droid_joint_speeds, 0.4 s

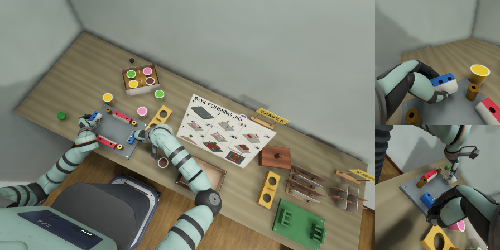R joints 60 35 -65 92 103 -65 -19, 428 3 99, 0 0 -100, -8 100 0, 19, tips 14 22 105, 17 52 105, 4 54 105. L joints 1 5 -18 117 -8 -110 150, 421 263 74, 62 1 -78, 1 -100 0, 24, tips 12 -20 104, 17 -57 105, 3 -58 105. Torso joints 289. Base. Camera 300 -187 964, 32 4 -95, 43 -90 11

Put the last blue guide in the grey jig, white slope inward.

[0.00, 0.00, 0.00, -0.01, 0.00, 0.00, -0.01, 0.96, 0.000, 0.000, 0.000, 0.000, 0.000, 0.000, 0.000, 0.000, 0.000, -0.01, 0.06, -0.04, -0.07, 0.01, 0.04, 0.09, 0.88, 0.000, 0.000, 0.000, 0.000, 0.000, 0.000, 0.000, 0.000, 0.000, 0.002, 0.000, 0.000, 0.000]
